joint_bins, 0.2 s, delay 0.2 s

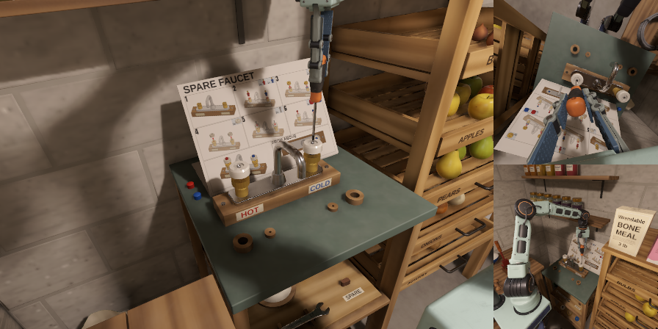R joints -39 32 -61 92 29 72 118, 528 -38 304, 2 0 -100, -57 82 -2, 31. Torso joints 402. Base. Camera 24 357 474, 78 -32 -54, -43 -90 -8

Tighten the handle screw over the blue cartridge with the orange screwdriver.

139 121 145 126 118 126 69 0 128 128 128 128
